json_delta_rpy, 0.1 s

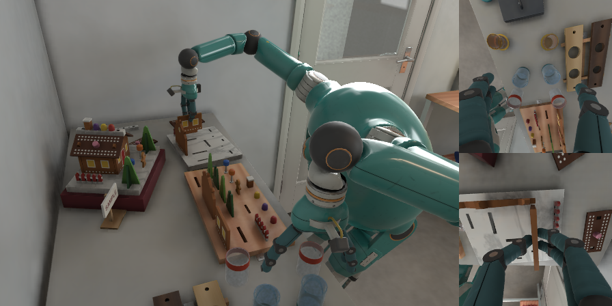R 536 -346 104, 1 -5 -100, 29 -96 5, 3, tips 0 -11 145, 12 9 146, -12 9 146. L 377 492 194, 1 0 -100, 100 -7 1, 126, tips 0 75 145, 12 -74 147, -12 -74 147. Base. Camera 593 865 652, -16 -85 -51, -99 17 3

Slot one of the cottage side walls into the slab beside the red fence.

{"right": {"position": {"x": 0.7, "y": -0.2, "z": -8.0}, "grip": 0.00}}
